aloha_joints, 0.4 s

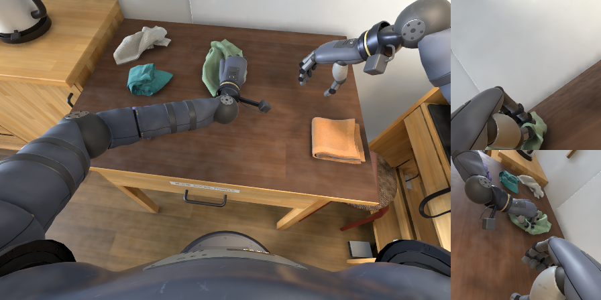R joints 47 56 -39 109 79 -73 -10, 518 -229 933, 0 0 -100, 64 77 0, 50, tips 15 14 124, 21 79 125, 4 79 125, -12 80 122, -27 82 110. L joints 57 13 -89 79 151 58 -80, 673 -50 839, 70 -13 -70, -69 12 -71, 0, tips 16 -39 125, 22 -52 126, 4 -50 125, -12 -47 122, -27 -49 109. Torso joints 655. Base. Head 0 62. Camera 115 0 1347, 47 0 -88, 0 -100 0
[0.992, 0.221, -1.555, 1.372, 2.630, 1.014, -1.398, 0.00, 0.016, -0.039, 0.125, 0.022, -0.052, 0.126, 0.004, -0.050, 0.125, -0.012, -0.047, 0.122, -0.027, -0.049, 0.109, 0.822, 0.978, -0.684, 1.903, 1.371, -1.268, -0.178, 0.52, 0.015, 0.014, 0.124, 0.021, 0.079, 0.125, 0.004, 0.079, 0.125, -0.012, 0.080, 0.122, -0.027, 0.082, 0.110, 0.655, 0.000, 0.000, 0.000, 0.000, 1.082]

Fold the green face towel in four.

[1.004, 0.296, -1.536, 1.424, 2.523, 0.817, -1.258, 0.00, 0.020, -0.076, 0.106, 0.018, -0.030, 0.116, 0.005, -0.042, 0.120, -0.012, -0.048, 0.122, -0.027, -0.050, 0.109, 0.822, 0.978, -0.684, 1.903, 1.371, -1.268, -0.178, 0.52, 0.015, 0.014, 0.124, 0.021, 0.079, 0.126, 0.004, 0.079, 0.126, -0.012, 0.080, 0.122, -0.027, 0.081, 0.110, 0.655, 0.000, 0.000, 0.000, 0.000, 1.082]
